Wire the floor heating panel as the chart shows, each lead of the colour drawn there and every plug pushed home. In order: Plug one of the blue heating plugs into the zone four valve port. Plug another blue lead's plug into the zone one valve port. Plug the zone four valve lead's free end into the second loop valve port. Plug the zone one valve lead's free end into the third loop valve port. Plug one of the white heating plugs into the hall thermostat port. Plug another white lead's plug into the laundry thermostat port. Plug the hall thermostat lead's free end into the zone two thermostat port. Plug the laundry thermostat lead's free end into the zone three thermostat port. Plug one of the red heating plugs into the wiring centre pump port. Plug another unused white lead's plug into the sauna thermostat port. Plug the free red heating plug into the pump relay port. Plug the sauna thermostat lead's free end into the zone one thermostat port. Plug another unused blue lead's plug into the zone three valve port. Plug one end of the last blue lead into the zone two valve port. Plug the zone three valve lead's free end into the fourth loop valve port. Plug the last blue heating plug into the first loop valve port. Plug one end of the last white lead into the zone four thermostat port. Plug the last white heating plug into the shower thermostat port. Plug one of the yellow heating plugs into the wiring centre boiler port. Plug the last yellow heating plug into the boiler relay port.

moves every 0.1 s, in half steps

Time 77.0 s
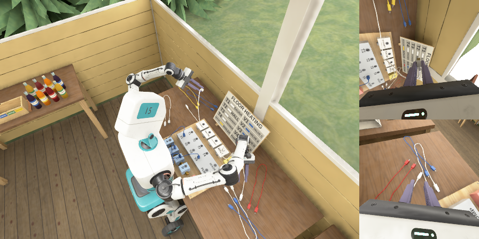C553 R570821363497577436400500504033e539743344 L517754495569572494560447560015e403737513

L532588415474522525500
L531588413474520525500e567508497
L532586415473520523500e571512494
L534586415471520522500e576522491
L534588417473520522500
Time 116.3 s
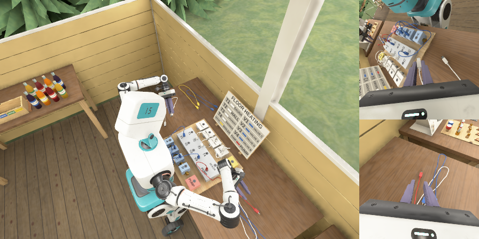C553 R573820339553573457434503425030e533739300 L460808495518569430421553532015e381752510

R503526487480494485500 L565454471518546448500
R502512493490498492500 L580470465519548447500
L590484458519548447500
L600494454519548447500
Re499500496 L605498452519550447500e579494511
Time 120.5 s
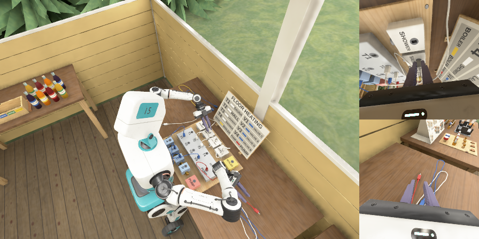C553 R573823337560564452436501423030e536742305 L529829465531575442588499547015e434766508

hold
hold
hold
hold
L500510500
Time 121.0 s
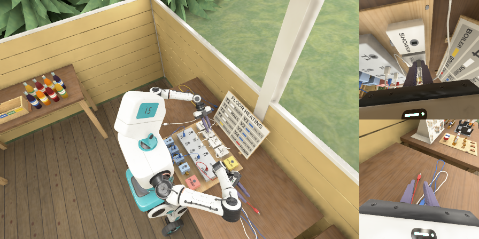C553 R573824337560564452436501423030e536742305 L529830465531575442588500547015e434767508

L498500501503500503515
L498498501
hold
hold
L500498500
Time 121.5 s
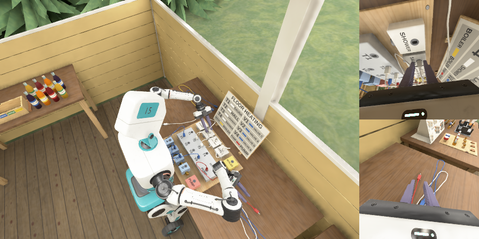C553 R573824337559564452436501423030e536742305 L529830465530576443588500547030e434766508

hold
R501502498 L500498500
R510510491 L497492505
R521520484500498500500e496516485 L496480509e493484506
R536534472e492528471 L492460517e488476509
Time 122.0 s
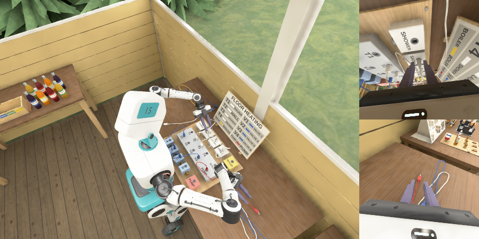C553 R576827334560564452437501422030e535743303 L528826466530577443588500547030e434765508

R550546460500496500500e489538464 L487442522e482472511
R552548460e488538468 L486420526500500500500e482464511
R543548466500496500500 L481406532
R529542478 L473404540502500501500
R515534488 L465414548507500504500
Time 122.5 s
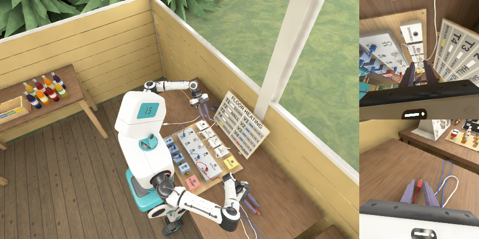C553 R588839326561564453439500421030e533752297 L522803476530578445588499547030e427755511

R507524494 L450434562515500509500
R501516498500500500470 L438452574519500510500e467462509
R500506500 L428466583521502511500e458464507
L424476590524502514500
L422478590524500514500
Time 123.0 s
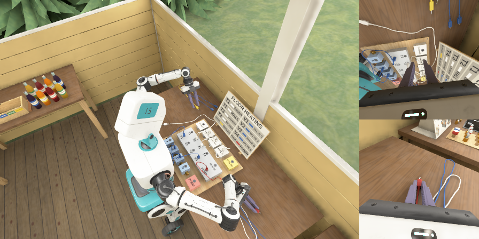C553 R588842325561564453439500421015e533754298 L503791497521590461588499547030e417746513

L424476588524500514500
L430480580522500513500
L443484568519500511500
L461490547515500509500
L476492529507500504500e487488499
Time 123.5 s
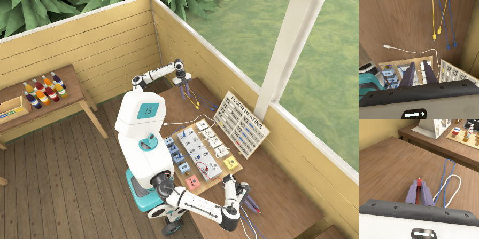C553 R588842325561564453439500421015e534754298 L488787515513597477588500547030e409743514

L489496513e494490500
L497500503502500501500
L500502500
hold
hold
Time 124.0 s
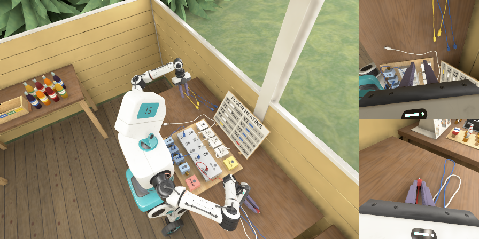C553 R588842325561564453439500421015e534754298 L487786516512597478588500547030e408742514

R500492500 L495508495500496506500
R498480501 L489518488502488516500
R497462503502500506500 L479532481508478529500
R493444504503498512500 L468546473511468541500
R485422506506498521500 L462556464515460550500
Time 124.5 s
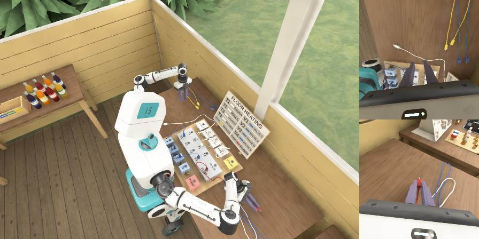C553 R587832326557569455440497420015e532750294 L481795511490598484574518564030e413742514

R478406510506496530500e477454467 L457564460523456556500
R471394514508494539500e477450473 L456566458529456557500e565488487
R463390518510494547500e480454480 L457566460532456554500e573470479
R456398522511492549500e488462493 L455564460536458553500e578476474
R449410526513492548500e495466503 L455562462540460550500e582506473
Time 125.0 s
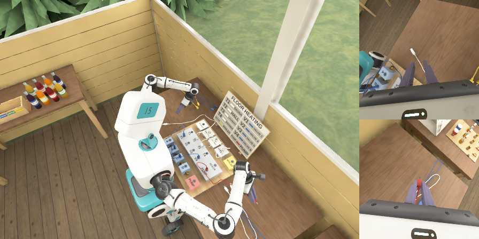C553 R577803331527590465450483415015e526738286 L469813500444583499529521593030e431738509

R436430531512492545500 L460558465540466543500e577526472
R423450538511490541500 L465552468537472538500
R412476543511490536500 L476536477527480526500
R401496548511490534500 L486522485516490514500
R394510552511490534500 L492510494508496506500
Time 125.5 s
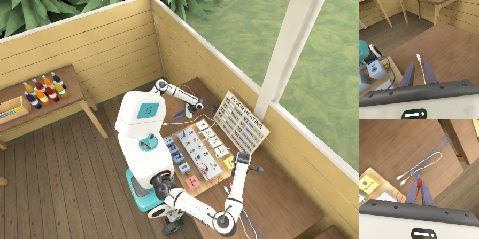C553 R553794342496597477466477409015e526734288 L461823493424565506508500600030e447746503

R390514555512492532500e506500509
R388516556514492531500e507502511
R388516556514490531500e506502509
R390518555514490531500
R390516555514492531500
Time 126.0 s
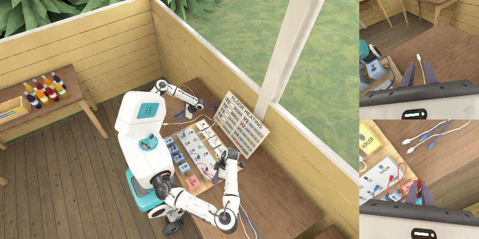C553 R522798357470595487482481404015e528734291 L461824493424565506507500600030e447746503

R394518552516492531500
R399522551519492532500
R414532543521492534500
R434542533521492532500
R457552524518494528500
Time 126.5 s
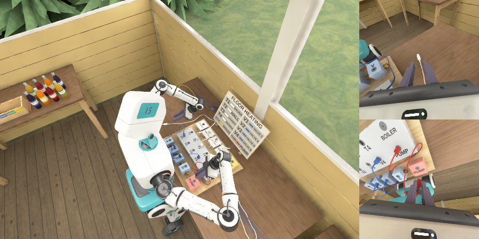C553 R499806368444583498494494400015e531741294 L461824493424565506507500600030e447746503

R473558515514496523500
R487556507510498514500
R498546501506498507500
R500532500e502508499
R500520500e501500504
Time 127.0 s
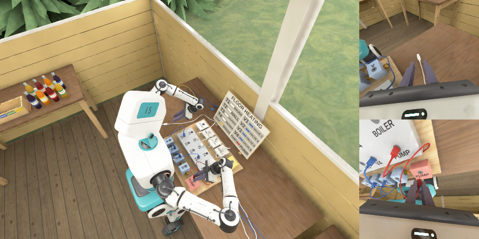C553 R497818369436576502497500400015e532749295 L462823493424565506507500600030e447746503

R500510500
R500502500
hold
hold
hold
hold
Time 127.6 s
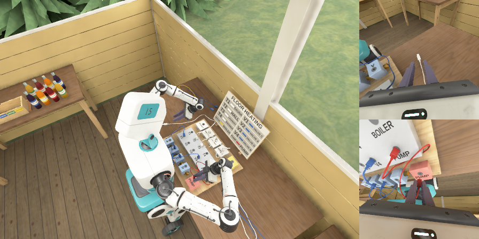C553 R497819369436577502497500400015e532749295 L461824493424565506507500600030e447747503

R500506500e502494501
R500512500
R500520500
R498522501
R500518500
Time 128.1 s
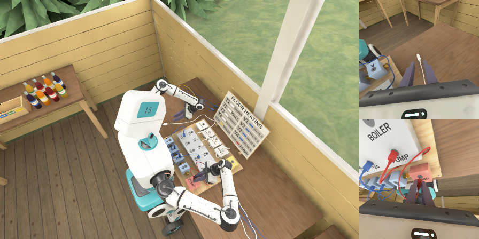C553 R497824369436577502497500400015e533749296 L461824493424565506507500600030e447746503

R500514500
R500510500
R500508500
R500506500
hold
hold
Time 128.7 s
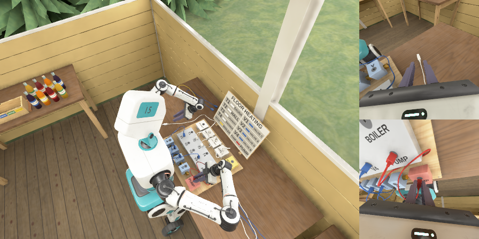C553 R497825369436577502497500400015e533750297 L461824493424565506507500600030e447745503

R500506500
R500510500
R500514500
R500518500
R500522500
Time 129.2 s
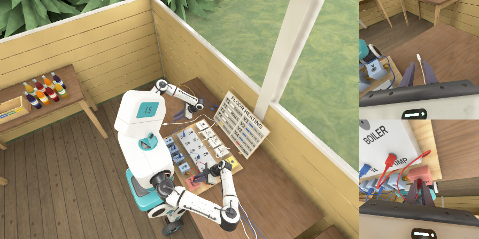C553 R497827369435576502497500400015e533751297 L461824493424565506507500600030e447745503

R500522500
R500526500
R500528500
L502500499
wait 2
R500530500500502494500
